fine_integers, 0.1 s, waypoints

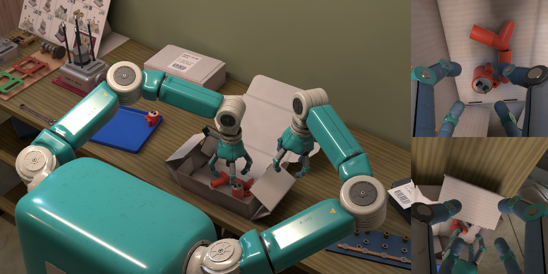R 475 -205 202, -1 17 -99, -91 41 8, 60, tips 0 -37 123, 37 0 123, 0 37 123, -37 0 123. L 462 -30 91, -1 -1 -100, 77 63 -1, 60, tips 0 37 123, 37 0 123, 0 -37 123, -36 0 123. Base. Camera -624 -695 1296, 63 43 -64, 56 -83 -1
47544,-20479,20153,-16410,25687,2228,5961,0,-3651,12307,3710,0,12301,0,3650,12339,-3651,0,12334,46248,-2995,9084,-13452,-28366,129,5997,0,3655,12305,3654,0,12291,0,-3682,12296,-3638,0,12284,0,0,0

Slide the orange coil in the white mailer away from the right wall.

47546,-20451,20063,-16327,25741,2215,5930,0,-3636,12305,3789,0,12272,0,3584,12286,-3640,0,12336,46350,-3641,9236,-15628,-27209,327,6027,0,3664,12303,3602,0,12280,0,-3654,12294,-3655,0,12275,31,0,-5
